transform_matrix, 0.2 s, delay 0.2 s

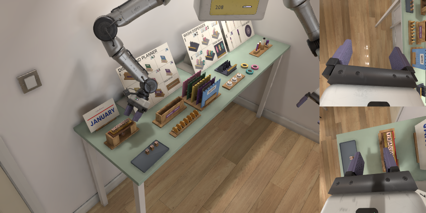R 282 -473 162, 51 -51 -69, -71 -71 0, 50. L 442 286 299, 28 -67 -68, -82 -54 19, 94. Camera 1208 -382 1024, -75 4 -66, 5 100 0
right matrix: 0.489 -0.706 0.513 0.282 -0.491 -0.708 -0.507 -0.473 0.721 -0.004 -0.693 0.162; gripper: 0.050
left matrix: 0.499 -0.819 0.283 0.442 -0.507 -0.541 -0.672 0.286 0.703 0.191 -0.685 0.299; gripper: 0.094

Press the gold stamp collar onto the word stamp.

done
